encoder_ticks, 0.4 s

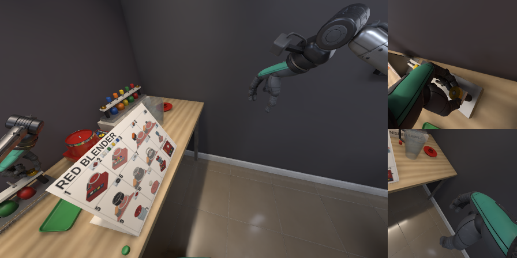R joints 86 61 -58 110 77 -84 31, 497 -218 366, -1 1 -100, 97 26 -1, 63, tips 15 7 125, 24 85 125, 6 85 125, -10 40 66, -22 39 59. L joints 36 55 -14 63 17 -108 105, 407 653 111, 1 0 -100, 59 -80 0, 23, tips 15 -28 124, 24 -65 125, 6 -66 125, -10 -40 62, -21 -40 56. Torso joints 320. Base. Head 0 36. Camera 112 0 567, 78 0 -63, 0 -100 0
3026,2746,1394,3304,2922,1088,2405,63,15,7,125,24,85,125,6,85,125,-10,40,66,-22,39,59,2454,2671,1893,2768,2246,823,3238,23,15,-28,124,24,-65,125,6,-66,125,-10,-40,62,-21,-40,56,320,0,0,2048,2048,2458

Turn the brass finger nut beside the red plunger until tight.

3025,2746,1393,3304,2922,1089,2405,63,15,7,125,24,85,125,6,85,125,-10,40,66,-21,39,59,2231,2790,1970,2953,2370,992,3082,8,16,-43,120,23,-56,123,6,-59,123,-10,-40,58,-21,-41,54,320,0,0,2048,2046,2456
